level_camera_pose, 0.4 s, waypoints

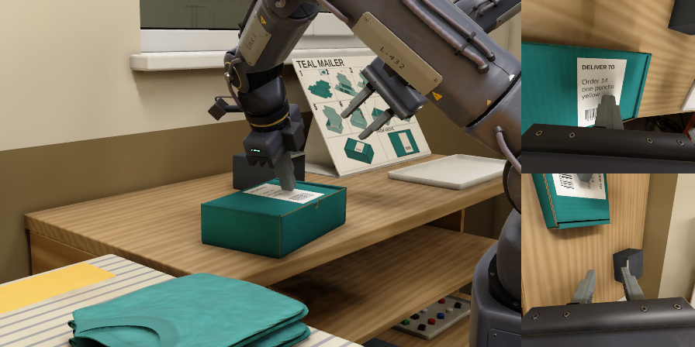R 174 158 1222, -61 70 37, -60 -71 37, 40. L 46 242 1106, 25 88 40, 46 -47 75, 0. Base. Camera 326, 0 20 98, 100 -1 0
R543540556439570537440429537040 L512561526525588540546453575000 B500500500

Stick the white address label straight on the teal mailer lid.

R544540555440571537440429538040 L518563522525588540547453575000
